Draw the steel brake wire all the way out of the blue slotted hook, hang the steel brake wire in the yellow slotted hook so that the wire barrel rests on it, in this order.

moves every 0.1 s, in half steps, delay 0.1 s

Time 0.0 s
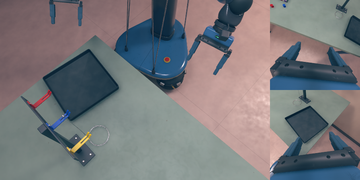C566 R415678411486568428403476495094e457652524 L543679356461577450418495557094e549652462

hold
B503501498
B510505493
B519509487
B526512483
B530513481
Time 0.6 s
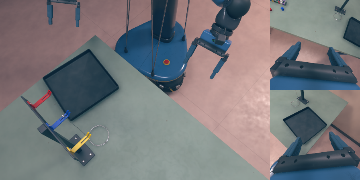C566 R412677409484568428403475498094e457652521 L539678351459577451420495559094e547652456

B530513481
B525511484
B517507489
B507503495
hold
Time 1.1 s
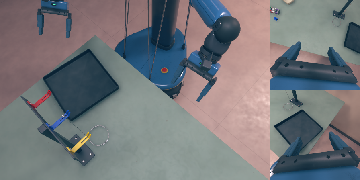C566 R403679398480569430403476503094e455652509 L527679333457578454423495564094e542652439

hold
hold
hold
hold
hold
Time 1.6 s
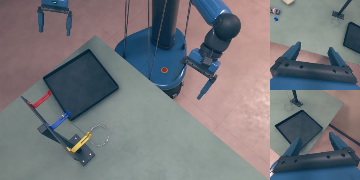C566 R404678399480568430403475503094e455652509 L527679334457577454423495564094e542652439

hold
hold
L489492499494508496460
L474486492491516490460
L450476483480532479460
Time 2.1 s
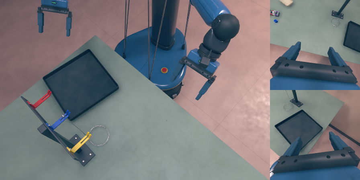C566 R404678400480568429403475503094e455652509 L526678334456577453426498567094e541652438

L432468478471550470460
L427462478463560464460
L430462479460562463473
R501498502 L430464481460564461500
L435466482460566461500
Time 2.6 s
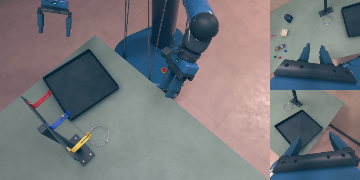C566 R404678399480568430403475503094e455652509 L508669328457576452472540587034e540651432

L437468481458566461500
L439470480458564461500
L439470480458562461500
L439468482456562462500
L439468482455564460500
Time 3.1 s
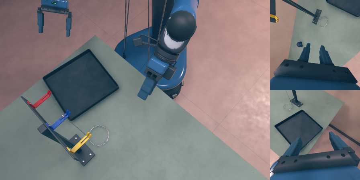C566 R404678399480568430403475503094e455652509 L490660322455573449542568560034e536650424

L441468482455564460500
L439468482455562460500
L437466483453560461500
L434466480453560461500
L432464478451560461500
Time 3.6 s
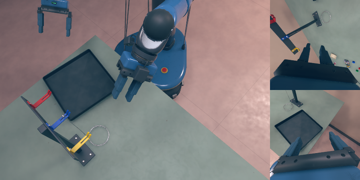C566 R404678399480568430403475503094e455652509 L473652317451568446584554492034e530647416

L427462478451560461500
L424460479451556461500
L421458478455550466500
L423460477461540473500
L442470483478522484500
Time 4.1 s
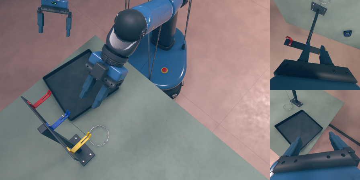C566 R404678399480568430403475503094e455652509 L452641311445563444575508435034e521642406

L463480491
L486490496500502500500
hold
L503498501
hold
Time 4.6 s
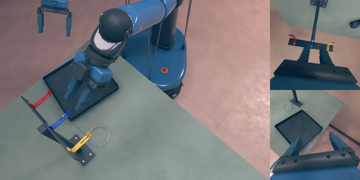C566 R404678399480568430403475503094e455652509 L446638309445562444571500430034e516638402

L498500501500500500477
L492502496
L485506492
L473510483
L463514478
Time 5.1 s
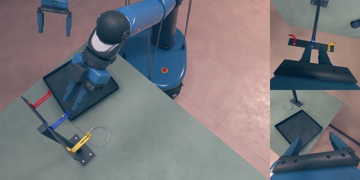C566 R404678399480568430403475503094e455652509 L443639307445562444571500430020e515637401

L466514480
L473514483498500501500
L481514487
L489514491
L493514492
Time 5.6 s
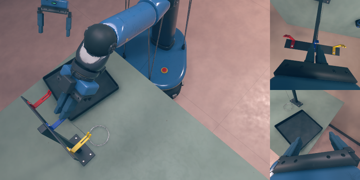C566 R404678399480568430403476503094e455652509 L436643302444561444571500430011e511634398

L494512494
hold
hold
L500498500500500500489
hold
hold
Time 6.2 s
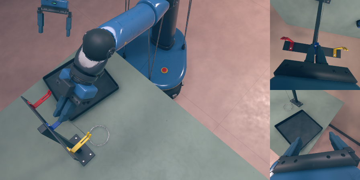C566 R404678399480568430403476503094e455652509 L434645301444561444571500430011e510633397

hold
L500500500
hold
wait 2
L503492503
L508486506
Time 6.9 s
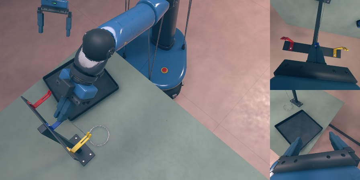C566 R404678399480568430403476503094e455652509 L434645301444561444571500430005e510633397

L512484511502500499500
L516488516505500496500
L521492520508500493500
L525498525510500491500
L528500527511502488500
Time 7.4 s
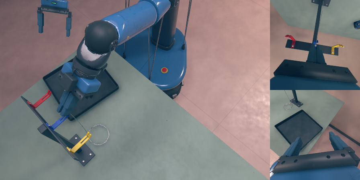C566 R404678399480568430403476503094e455652509 L438642304446565446571500430005e511634398

L527502523513502487500
L530502509515500487500
L537500492514500485500
L543500471513500487500
L546502453511500490500
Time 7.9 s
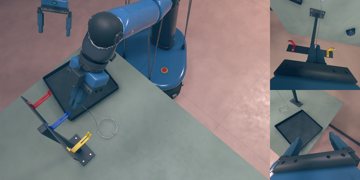C566 R404678399480568429403476503094e455652509 L447642308454576455570500429005e511633396

L547502444506500494500
L541500444
L522498453
L504498461
L491498472
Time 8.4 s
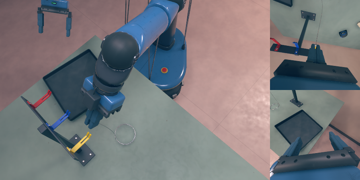C566 R404678399480568430403475503094e455652509 L457643294458581459570501429005e514626385

L487498481
L491498492
hold
hold
hold
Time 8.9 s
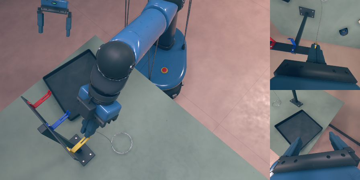C566 R404678399480568430403476503094e455652509 L455642290458581459571500429005e512622382

L500500500
hold
hold
hold
L497498497
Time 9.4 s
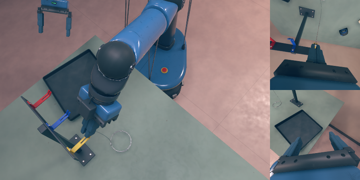C566 R404678399480568430403476503094e455652509 L455642290458581459571500429005e512622382

L493498492
L490498489
L487498487
L487502487
L488506489
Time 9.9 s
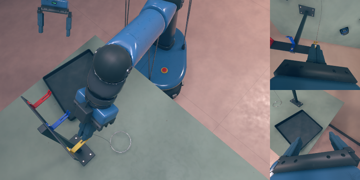C566 R404678399480568430403475503094e455652509 L453642287458581459571500429005e511620380

L491508490
L494510494
L495512497
L495510497
L497506499499500498500
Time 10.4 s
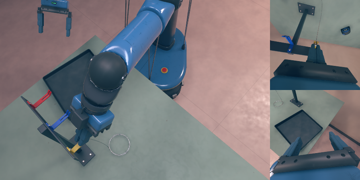C566 R404678399480568430403475503094e455652509 L451645285458581459571500429005e510618379

hold
hold
L500498500500500500519
hold
hold
hold
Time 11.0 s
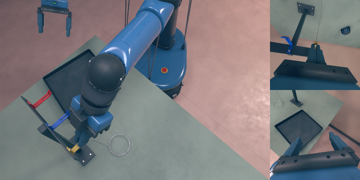C566 R404678399480568430403475503094e455652509 L450646285459581458571500429005e509617379

hold
hold
L501498502500500500540
L504490505500500500540
L509482510500500500532
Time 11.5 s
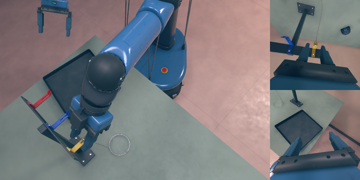C566 R404678399480568430403476503094e455652509 L450645285459581458571500429053e509618379

L515474514501500502500
L521470520499500503500
L533464531494500506500
L543462541490500509500
L547462546489500512500
